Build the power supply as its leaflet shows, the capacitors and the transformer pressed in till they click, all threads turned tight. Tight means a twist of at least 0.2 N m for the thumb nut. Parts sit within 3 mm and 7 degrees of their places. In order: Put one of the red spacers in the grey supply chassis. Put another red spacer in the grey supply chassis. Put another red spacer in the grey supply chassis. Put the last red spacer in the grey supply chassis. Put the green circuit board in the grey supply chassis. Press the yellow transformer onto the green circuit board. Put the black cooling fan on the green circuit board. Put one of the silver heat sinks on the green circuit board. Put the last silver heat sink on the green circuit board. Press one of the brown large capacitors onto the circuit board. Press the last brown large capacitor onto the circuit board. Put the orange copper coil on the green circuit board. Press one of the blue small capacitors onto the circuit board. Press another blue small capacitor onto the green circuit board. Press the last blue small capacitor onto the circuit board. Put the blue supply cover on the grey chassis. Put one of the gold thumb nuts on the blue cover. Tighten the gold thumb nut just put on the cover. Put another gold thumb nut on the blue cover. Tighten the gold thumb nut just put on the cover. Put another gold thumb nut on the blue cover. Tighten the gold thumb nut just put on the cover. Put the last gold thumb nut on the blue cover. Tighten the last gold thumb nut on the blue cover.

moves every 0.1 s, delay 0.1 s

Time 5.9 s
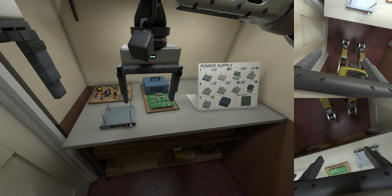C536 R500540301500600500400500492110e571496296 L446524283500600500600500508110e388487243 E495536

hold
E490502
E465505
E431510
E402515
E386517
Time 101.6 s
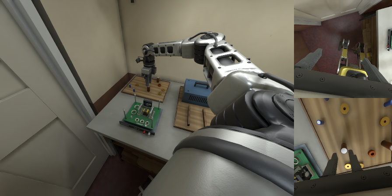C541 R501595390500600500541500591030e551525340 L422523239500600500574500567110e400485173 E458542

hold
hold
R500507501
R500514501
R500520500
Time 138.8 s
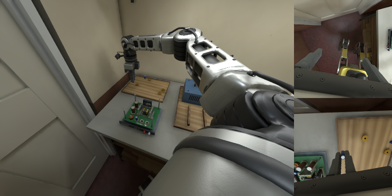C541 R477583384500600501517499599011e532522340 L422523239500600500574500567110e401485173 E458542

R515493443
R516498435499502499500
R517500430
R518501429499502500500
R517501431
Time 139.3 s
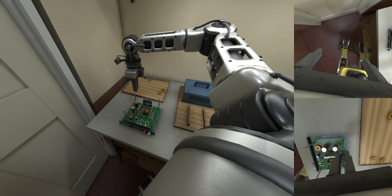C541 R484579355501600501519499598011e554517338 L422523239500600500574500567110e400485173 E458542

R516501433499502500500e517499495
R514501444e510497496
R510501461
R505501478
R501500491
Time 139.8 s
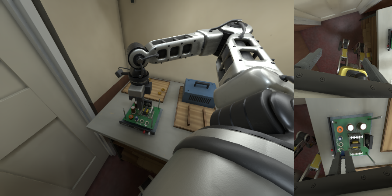C541 R492580323500600501522499598011e562517336 L422523239500600500574500568110e400485173 E458542

hold
R500501500
hold
hold
R500507500500501500500
R500516500
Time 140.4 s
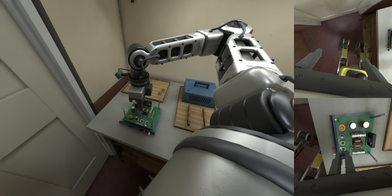C541 R492580322500600500522500598011e562517336 L422523239500600500574500567110e400485173 E458542

R500527500
R500535500
R500538500
R500534500
R500523500
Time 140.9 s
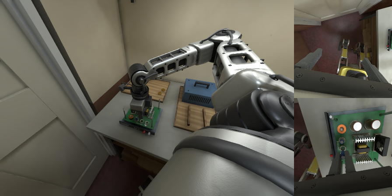C541 R492596322501600500523500597011e560522337 L422523239500600500574500567110e401485173 E458542

R500512500
R500507500e498498501
R500506500
R500506500
hold
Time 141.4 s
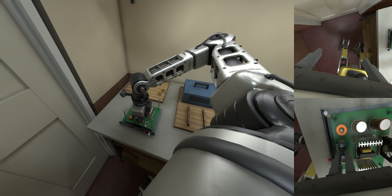C541 R492603322500600500523500597011e558525338 L422523239500600500574500567110e400485173 E458542

R500504500
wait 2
R500505500
R500507500
R500509500
R500510500
R500511500
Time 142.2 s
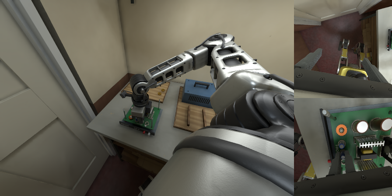C541 R492604322500600501523499597011e558525338 L422523239500600500574500567110e400485173 E458542

R500513500
hold
hold
hold
R500509500
R500506500
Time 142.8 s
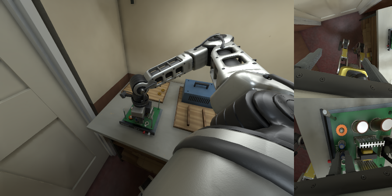C541 R492604322500600501522499597011e558525339 L422524239500600500574500567110e400485173 E458542

R500503500
R500500500
R500499500
R500499500500500500510
R500500500500500500506
hold
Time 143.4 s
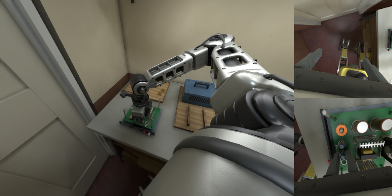C541 R492604322500600500523500597021e558525338 L422523239500600500574500567110e400485173 E458542

hold
R500499500
R500497500
R500492500
R500480500
R500467502500501500504
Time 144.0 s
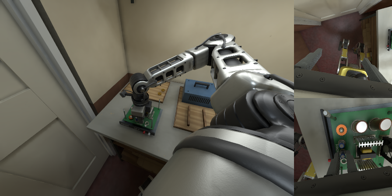C541 R492602322500600500523500597017e559525338 L422523239500600500574500567110e400485173 E458542

R500458511500503501500
R500457524501506504500
R500470545502511507500
R500487563503516510500
R500498573505519511500e513505494
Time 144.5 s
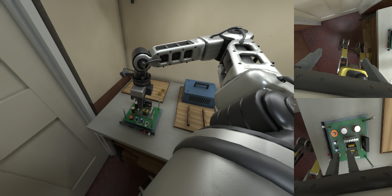C541 R492583332495600502532500595021e567521335 L422523239500600500574500567110e400485173 E458542

R500502575506519510500e507503497
R500505575507519510500e500502500
R501508575508519510500
R501510576509519510500
R501512576509519509500
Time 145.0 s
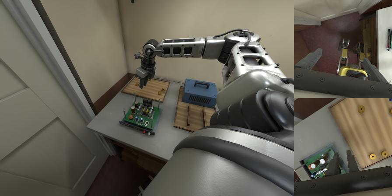C541 R492583371479596517562500578021e570523333 L422523239500600500574500567110e400485173 E458542

R501513575510519508500
R502512575511519507500
R502511576511519507500
R502512574511519506500
R502515564510516505500
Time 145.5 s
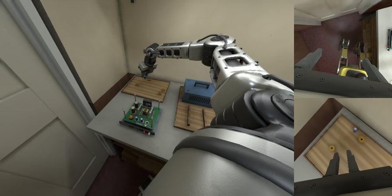C541 R493589412475588540585500552021e557527339 L422523239500600500574500567110e400485173 E458542

R501517550509512503500
R500517529506507502500
R499514511503503501500
R499508503
hold
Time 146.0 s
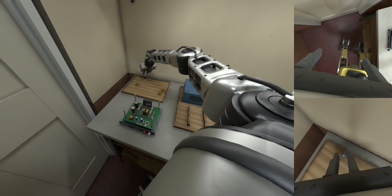C541 R495597433479581555594500535021e539536341 L422523239500600500574500567110e400485173 E458542

hold
hold
R500506499
R500512499
R499516500
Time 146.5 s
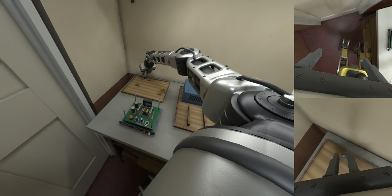C541 R494598433479581555594500535021e538537341 L422523239500600500574500567110e400485173 E458542

R499516500
R499512500
R501507500
hold
hold
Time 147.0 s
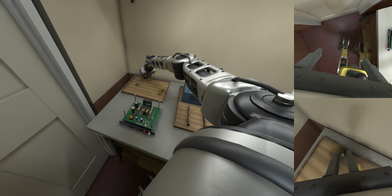C541 R494605433479581555594500535021e535541340 L422523239500600500574500567110e400485173 E458542

R500500500
R500500500500500500479
hold
hold
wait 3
R500498500
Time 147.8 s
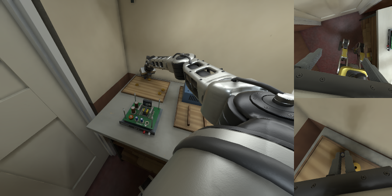C541 R494605433479581555594500535011e535541340 L422523239500600500574500567110e400485173 E458542

R500493500
R500478500
R500463499
R500452495500497500500
R500450489500492500500e526470499
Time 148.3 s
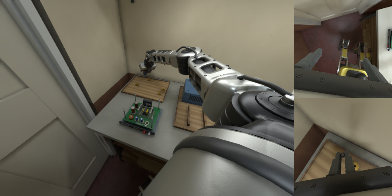C541 R494594433479581555594500535011e539536341 L422523239500600500574500567110e400485173 E458542

R499462472500482500500
R497476455499471500500
R497488444499463500500
R497495438499459500500
R498500434500457500500
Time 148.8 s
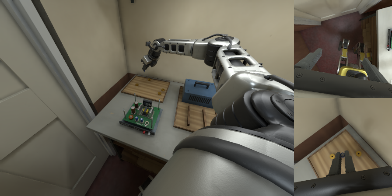C541 R493579412457581540568500573011e561526337 L422523239500600500574500567110e400485173 E458542

R498501432499457501500
R499501432499457501500
R500501432499456500500
R502501432499456500500
R503500432499457500500
